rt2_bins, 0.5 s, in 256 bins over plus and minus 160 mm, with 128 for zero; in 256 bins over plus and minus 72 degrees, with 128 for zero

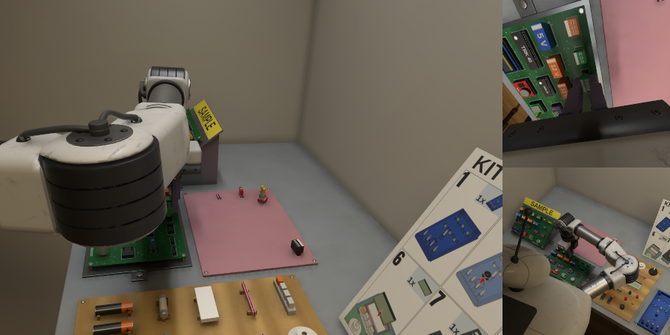R 670 124 893, -1 0 -100, 99 -17 -1, 13. Camera 496 -552 1293, 41 81 -41, 91 -42 7

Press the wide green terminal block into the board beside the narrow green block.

0 128 128 112 128 128 128 255
